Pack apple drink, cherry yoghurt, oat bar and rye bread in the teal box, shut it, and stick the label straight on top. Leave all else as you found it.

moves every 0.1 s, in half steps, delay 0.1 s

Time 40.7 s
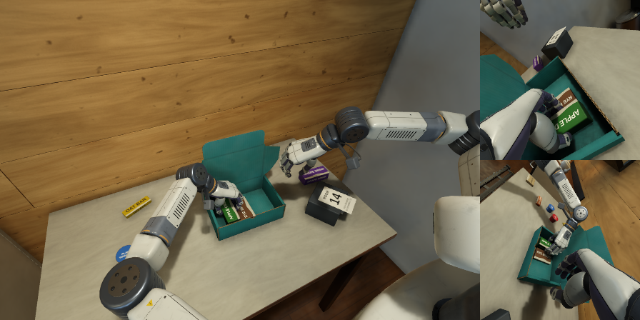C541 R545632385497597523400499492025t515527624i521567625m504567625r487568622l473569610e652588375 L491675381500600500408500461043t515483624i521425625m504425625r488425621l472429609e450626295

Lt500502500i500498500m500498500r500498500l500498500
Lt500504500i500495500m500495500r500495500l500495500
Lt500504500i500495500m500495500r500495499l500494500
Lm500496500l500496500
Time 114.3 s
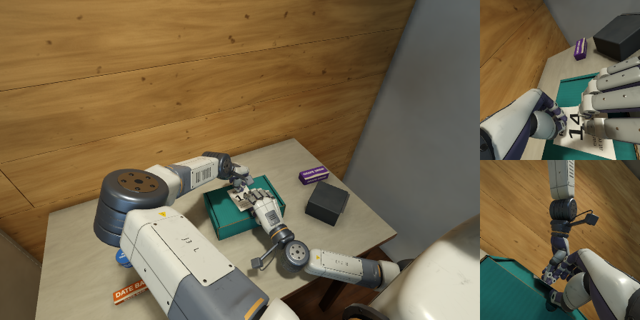C541 R509659376460547579474412540028t515523624i521565625m504565625r488566622l473568609e617661314 L501663395500600501447501415000t514458624i521449625m504451625r488449622l473447609e459577308

Rt499503500
Rt500503500
R501500498t500503500
R504500490t500503500
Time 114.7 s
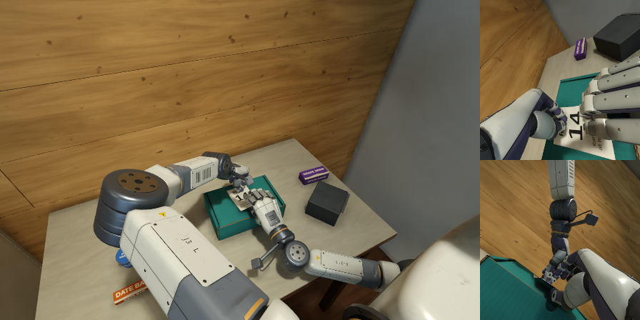C541 R509659376460547579474412540025t514526624i521565625m504565625r488566622l473568609e617661314 L501663395500600501447501415000t514458624i521449625m504451625r488449622l473447609e459577308

R505498480
R508494472t500502500
R510492469e514502490 L497508498
R507496481
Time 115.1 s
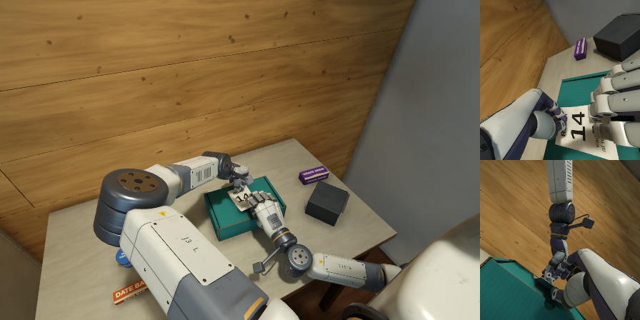C541 R511658372460547579474412540022t514528624i521565625m504565625r488566622l473568609e619661312 L501663395500600501447501415000t514457624i521449625m504451625r488449622l473447609e459576308

L497508501497500501500
hold
hold
L497508498
